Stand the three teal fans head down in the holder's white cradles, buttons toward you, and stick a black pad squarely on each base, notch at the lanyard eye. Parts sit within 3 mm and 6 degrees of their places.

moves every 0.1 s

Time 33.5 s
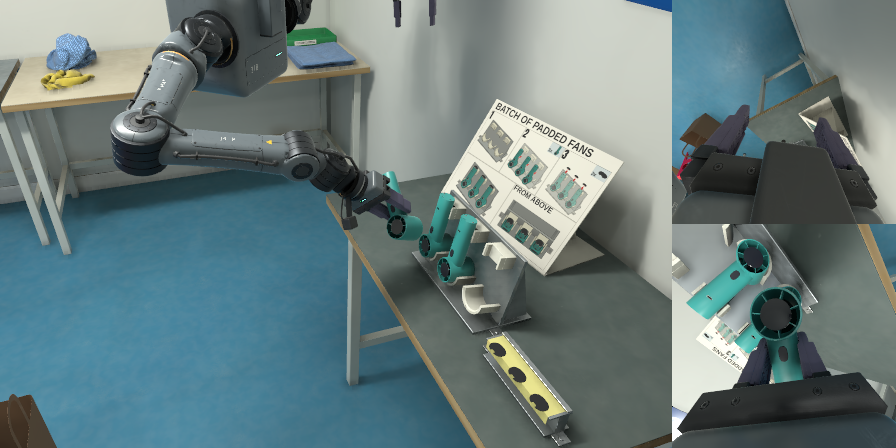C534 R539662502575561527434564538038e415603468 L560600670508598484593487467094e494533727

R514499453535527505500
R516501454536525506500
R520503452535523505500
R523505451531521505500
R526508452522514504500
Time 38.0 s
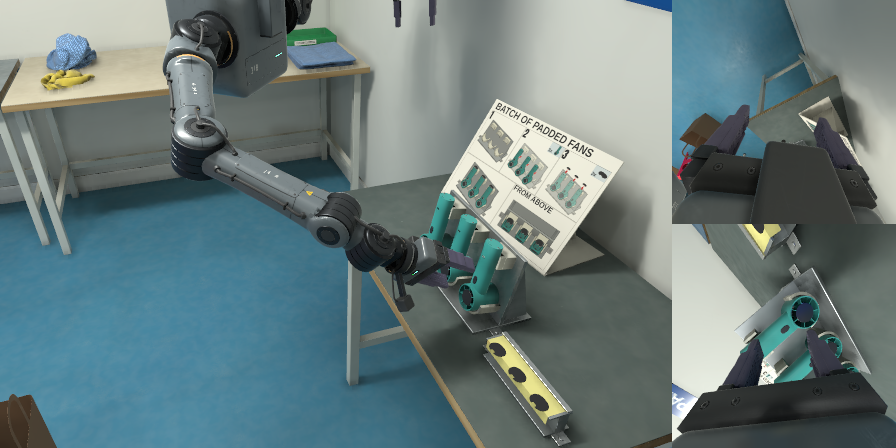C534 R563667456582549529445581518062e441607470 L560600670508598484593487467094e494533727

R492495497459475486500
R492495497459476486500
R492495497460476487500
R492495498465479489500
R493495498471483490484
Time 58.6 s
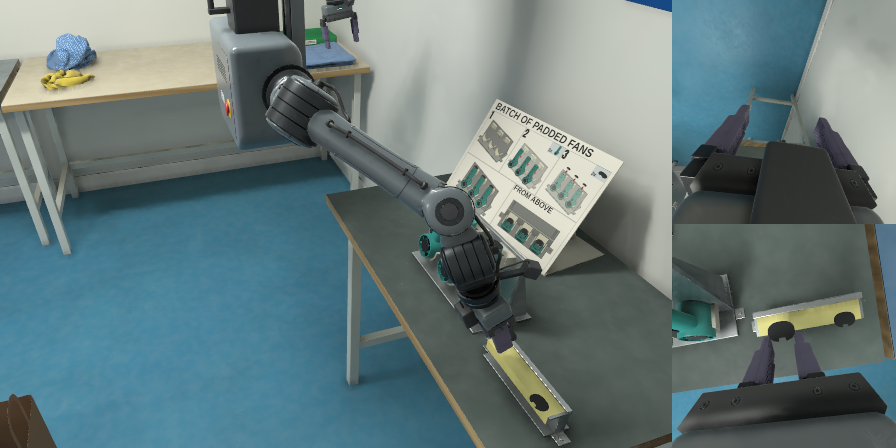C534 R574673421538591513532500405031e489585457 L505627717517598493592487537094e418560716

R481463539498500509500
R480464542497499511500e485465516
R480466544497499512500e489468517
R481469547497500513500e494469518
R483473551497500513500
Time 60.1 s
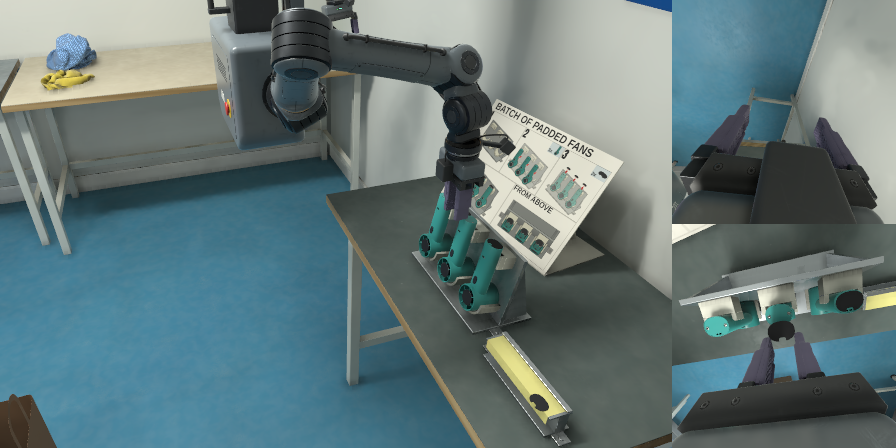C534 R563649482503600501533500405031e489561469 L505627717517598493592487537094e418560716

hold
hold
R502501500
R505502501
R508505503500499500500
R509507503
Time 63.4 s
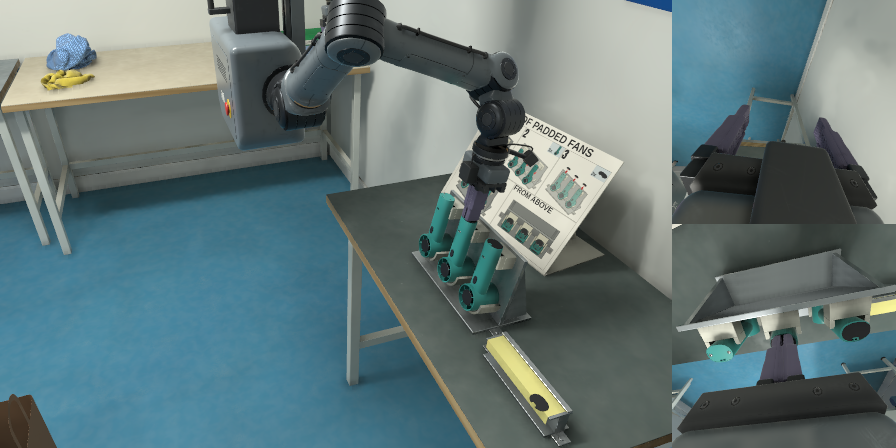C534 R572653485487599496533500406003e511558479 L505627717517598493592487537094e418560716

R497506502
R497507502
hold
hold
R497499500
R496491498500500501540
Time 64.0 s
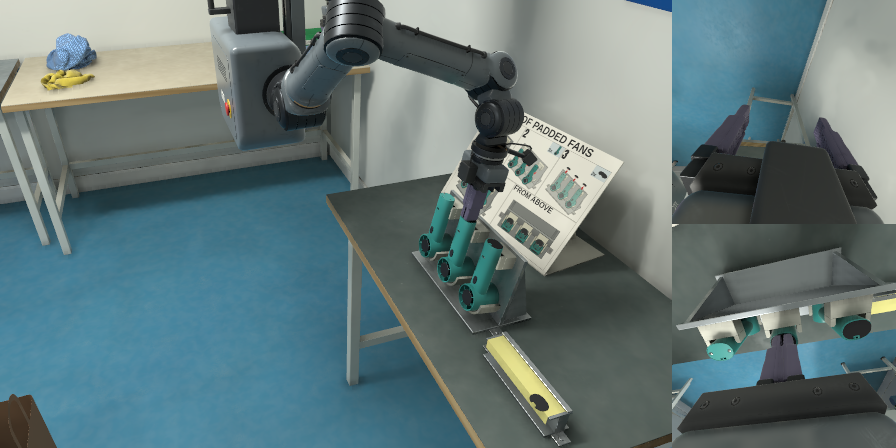C534 R571653485486599496533500406003e510558478 L505627717517598493592487537094e418560716

R496482492500500500540
R496476483500500499540
R495478468500500500540
R495484455501500499540
R498494447502500495534
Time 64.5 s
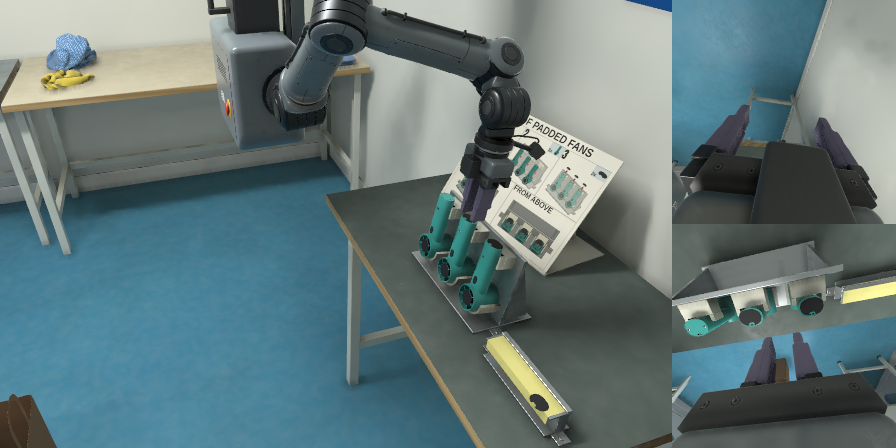C534 R569643468489599497533501406034e505553480 L505627718517598493592487537094e418560716

R500504442502500492500
R503514442503500489500
R505521444504500486500
R507526446504500485500
R508529448504500485500
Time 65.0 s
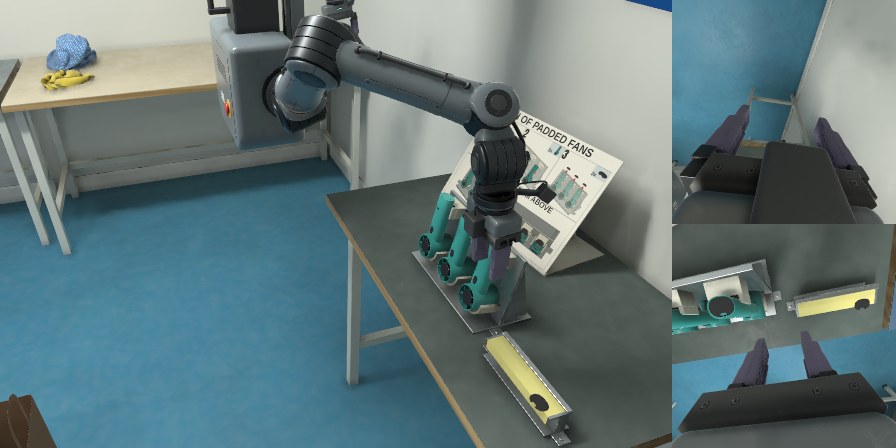C534 R572652437512599505533501406047e497564468 L505627717517598493592487537094e418560716

R509531449504500485500
R509532449504500485500
R509532450504500485500
R509532451504501486500
R508531453502501490500
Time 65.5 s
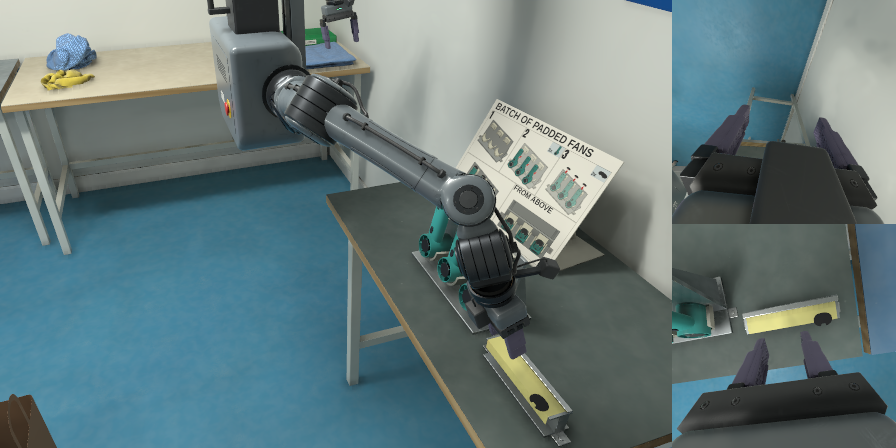C534 R576670409537592513533501405047e497584458 L505627717517598493592487537094e418560716

R508529456501500495500
R507524464500500498500
R505520472
R503514481
R502510490
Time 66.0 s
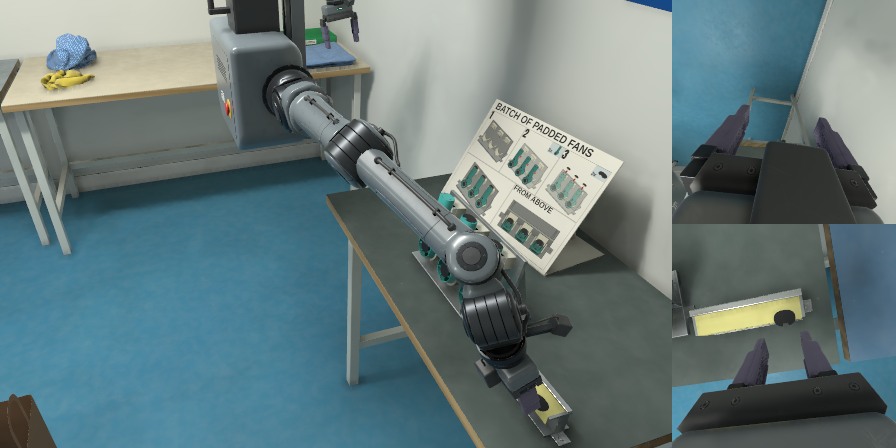C534 R579680393539591514533500406047e513604458 L505627717517598493592487537094e418560716

R502505495
hold
hold
hold
R501503501
R503507501
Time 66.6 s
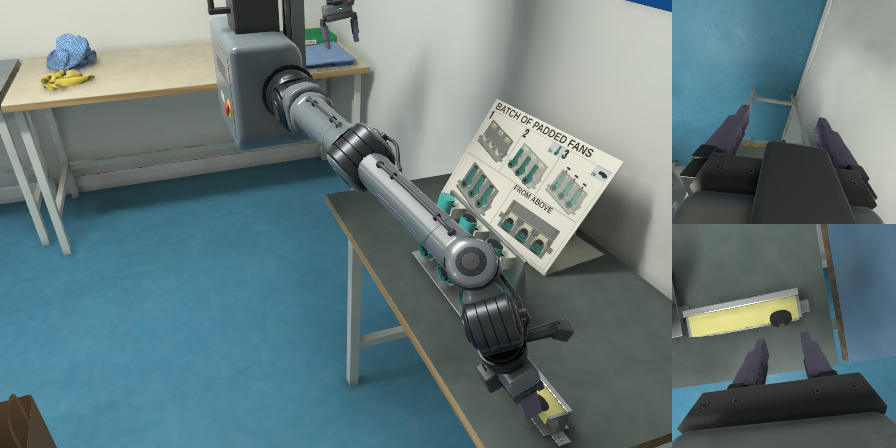C534 R579681393540591514533500405047e514606458 L505627717517598493592487537094e418560716

R505513502
R507516502
R509515503
R508511503
R507506502
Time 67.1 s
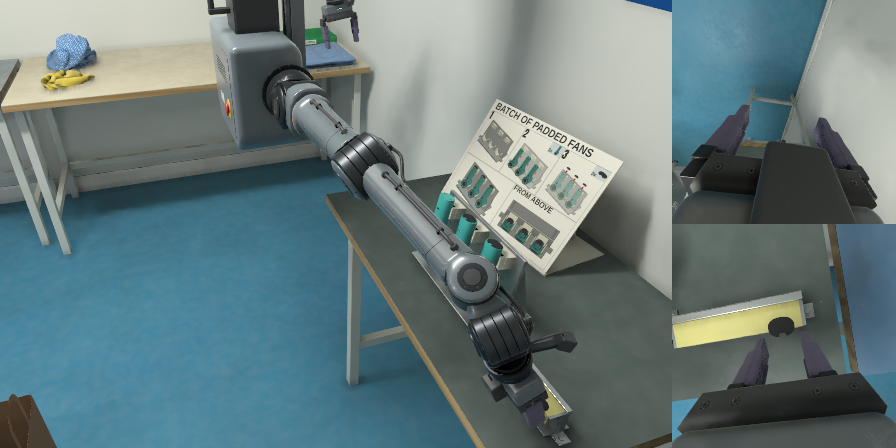C534 R583689394539591514533500406047e516610459 L505627718517598493592487537094e418560716

R506503501
hold
hold
hold
R502500501500500499481
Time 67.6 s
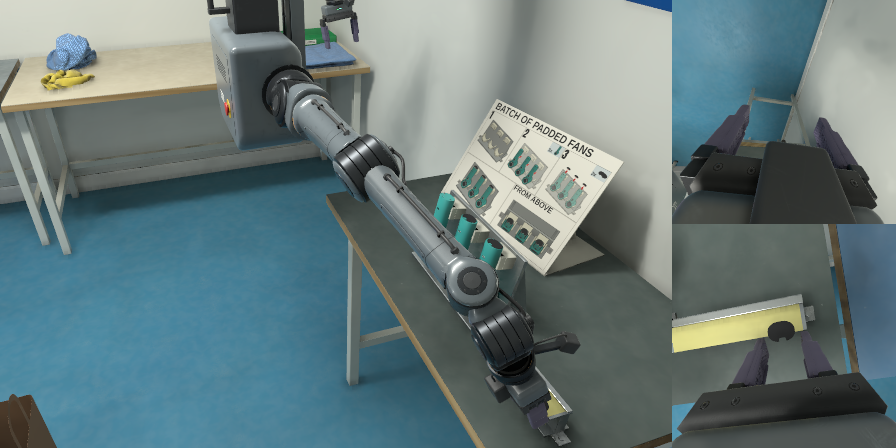C534 R584689394539591514533500406047e516611459 L505627717517598493592487537094e418560716

hold
hold
hold
R502500500
hold
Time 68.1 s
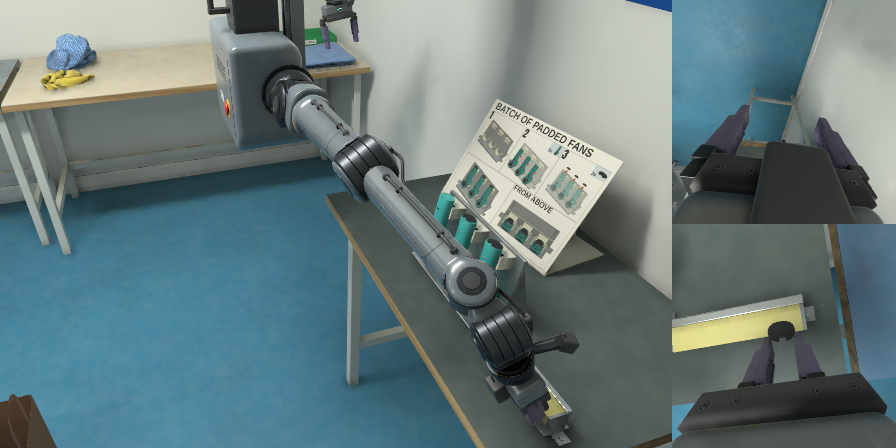C534 R584689394540591514533500406031e516611459 L505627717517598493592487537094e418560716

hold
R502500501500500500496
hold
hold
R501495502
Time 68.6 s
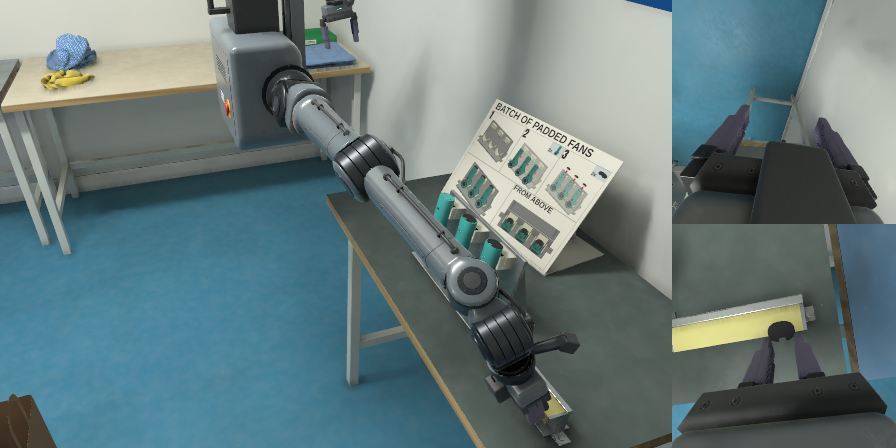C534 R584689394539591514533500406031e516611459 L505627717517598493592487537094e418560716

R500491504
R498487506
R494486509
R492486511e486480496
R491485515
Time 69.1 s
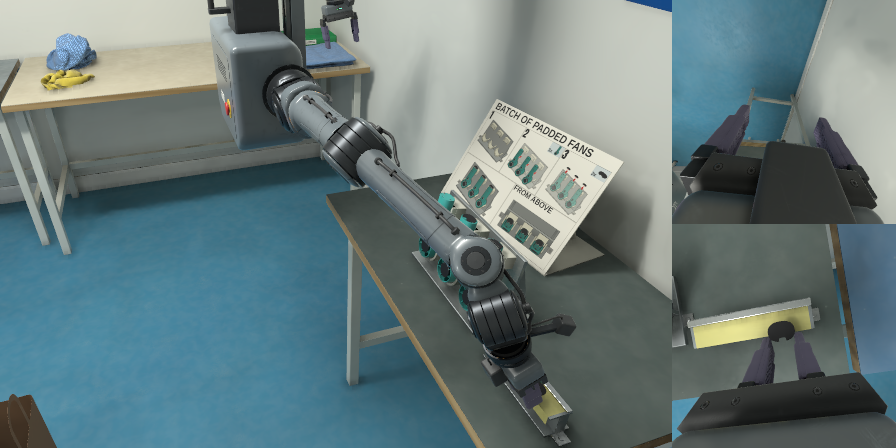C534 R582683398540591513533499406031e511602458 L505627717517598493592487537094e418560716

R490480523
R487475528
R483472536500500502500
R481468544500500504500
R481467549499500506500
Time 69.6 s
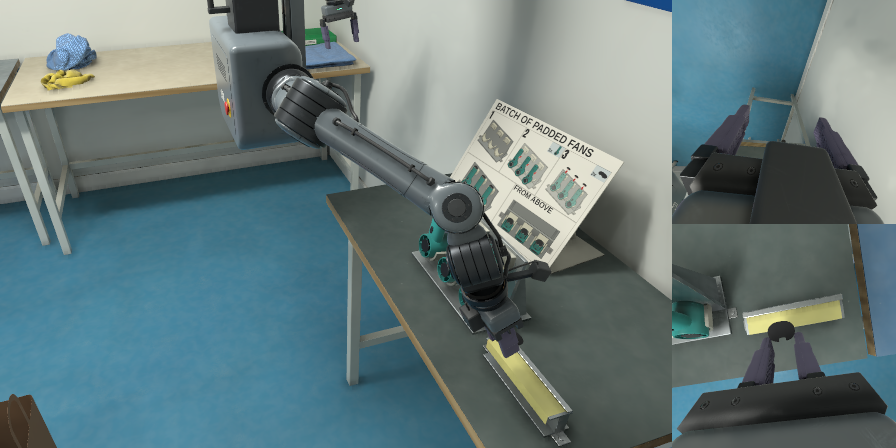C534 R574669416538592512533499405031e491583457 L505627717517598493592487537094e418560716

R482468551499500508500
R483470553498500509500
R484472554498499509500
R485476556498499510500e488476515
R486480558498500510500
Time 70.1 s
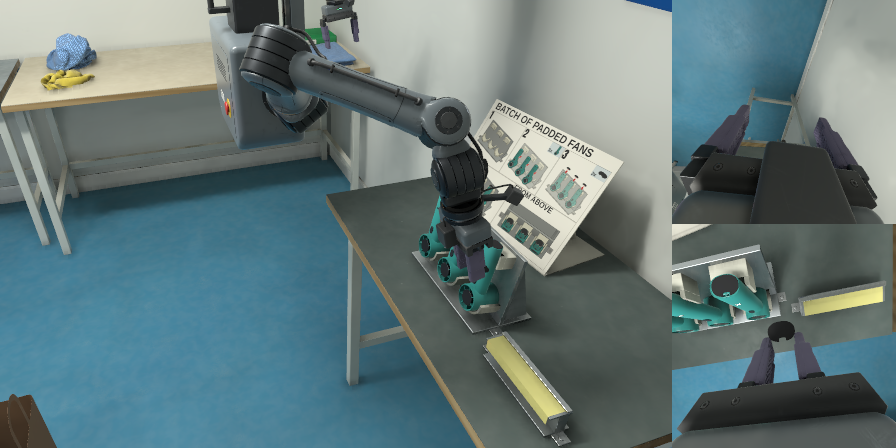C534 R564653445523597507533499406031e478565466 L505627717517598493592487537094e418560716

R488484560498500509500e496488509
R489487561498500509500e501496503
R490491561498500509500e508497502
R492495562499500509500
R494498561500500507500
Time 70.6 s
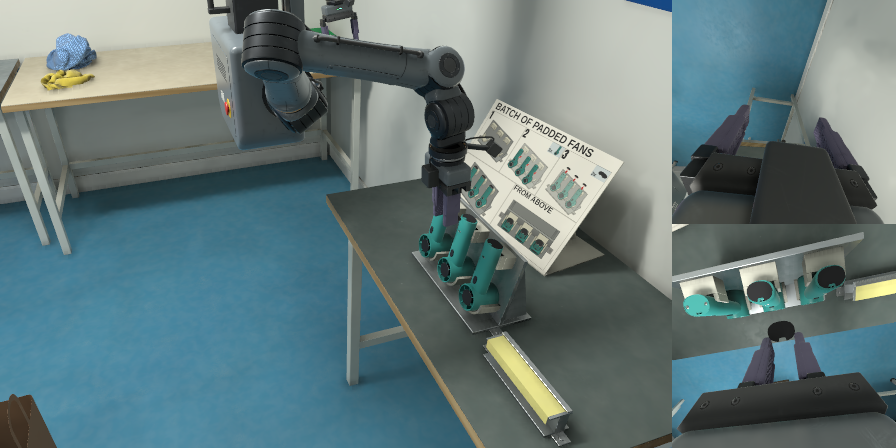C534 R556647478506600502533499406031e479561469 L505627717516598493592487537094e418560716

R496500558
R498503551
R500504541501500501500
R503503529
R505503518
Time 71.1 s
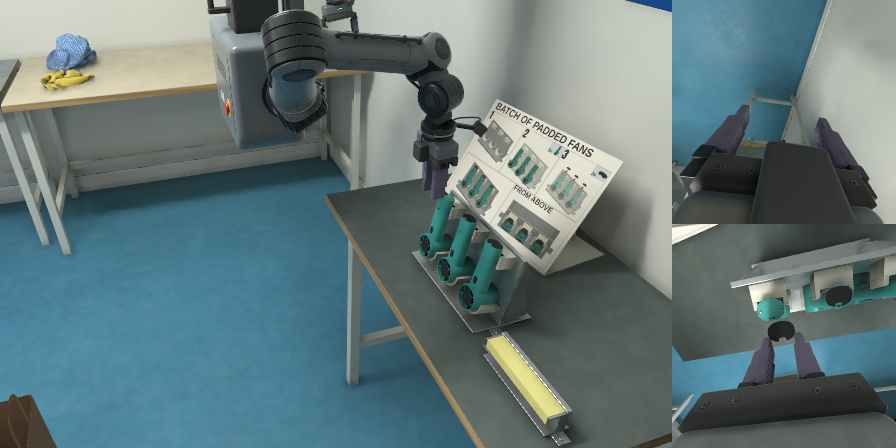C534 R555648502503600501533500406031e487562468 L505627718517598493592487537094e418560716

R503503509
R501501503
hold
hold
R503501501
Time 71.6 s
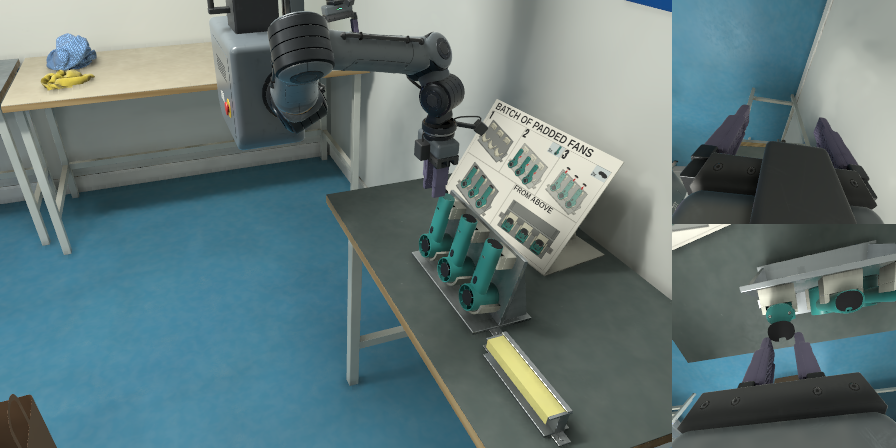C534 R555649504503600502533501406031e489562468 L505627717517598493592487537094e418560716

R505502501
R507504502499500501500
R508506503
R507507503500500501500
R504507501
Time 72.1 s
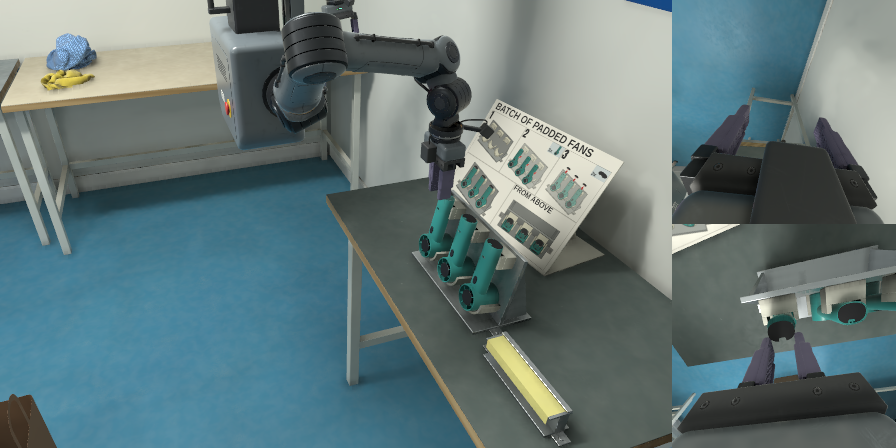C534 R559651505501600501533500406031e495563469 L505627718517598493592487537094e418560716

R501506500
R500505500500500500510
hold
hold
hold
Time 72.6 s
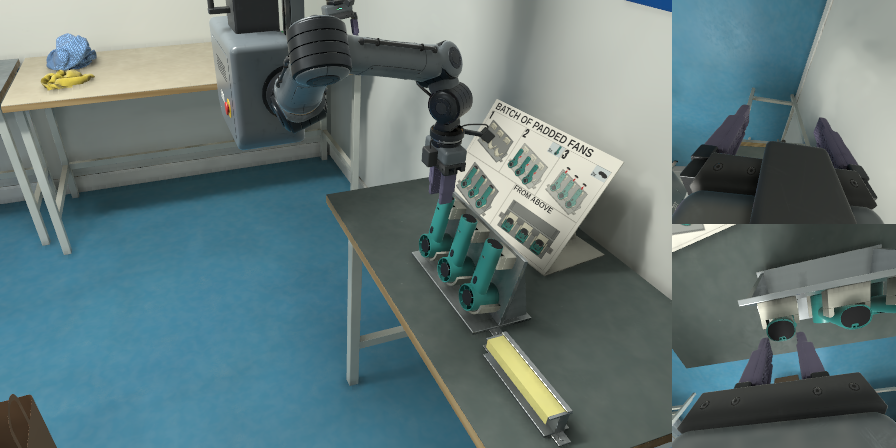C534 R559653505501600501533501406041e496563469 L505627717517598493592487537094e418560716

hold
hold
R503498501498500503500
R506496502497500507480
R511496503497500510500
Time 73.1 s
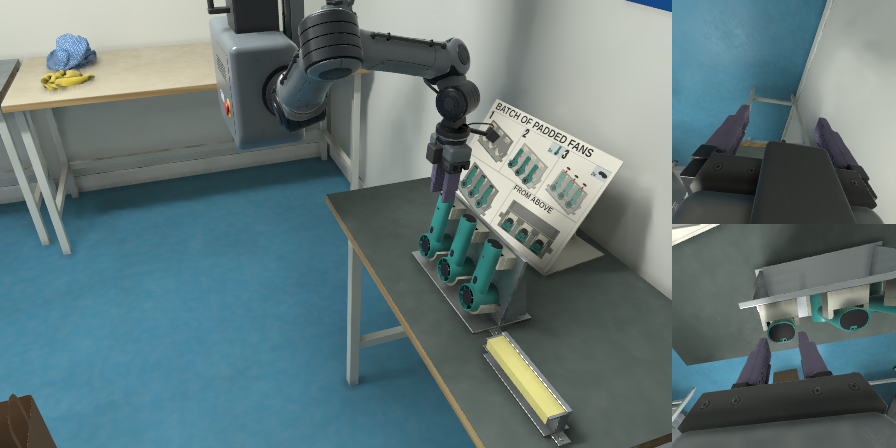C534 R561652506494600498533500406041e501562471 L505627717517598493592487537094e418560716

R513498504497500510500
R509500503498500506500
hold
hold
R499500500500500500486
